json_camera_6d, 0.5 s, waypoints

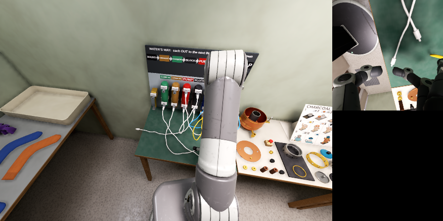R 281 331 864, 18 66 73, 39 -73 57, 24, tips 0 -25 158, 30 125 157, 0 22 160, -30 124 157. Base. Head -8 48. Camera 1712, 0 -67 -74
{"arm": {"position": [0.281, 0.331, 0.864], "rotation": [-0.904, -0.180, 0.387, 0.388, -0.727, 0.567], "gripper": 0.024, "thumb": [0.000, -0.025, 0.158], "index": [0.030, 0.125, 0.157], "middle": [0.000, 0.022, 0.160], "ring": [-0.030, 0.124, 0.157]}, "base": [0.000, 0.000, 0.000], "head": [-0.141, 0.838]}

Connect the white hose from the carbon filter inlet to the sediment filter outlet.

{"arm": {"position": [0.299, 0.352, 0.922], "rotation": [-0.816, -0.298, 0.495, 0.542, -0.691, 0.478], "gripper": 0.024, "thumb": [0.000, -0.024, 0.158], "index": [0.030, 0.125, 0.157], "middle": [0.000, 0.022, 0.160], "ring": [-0.030, 0.124, 0.157]}, "base": [0.000, 0.000, 0.000], "head": [-0.141, 0.838]}
